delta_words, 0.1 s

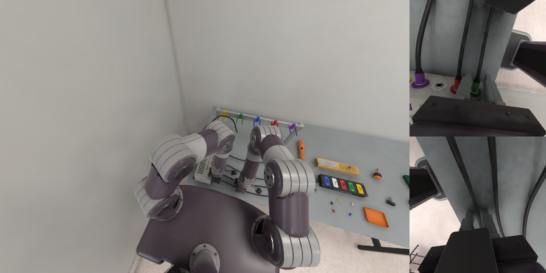R 213 893 227, 0 100 0, 37 1 93, 24. L 71 856 273, 0 100 0, -27 0 -96, 28. Base. Camera 1687, 0 82 57, 100 0 0

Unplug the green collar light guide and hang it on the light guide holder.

R left 1 down 1 away 1 close 24 L right 0 close 28 B500500500
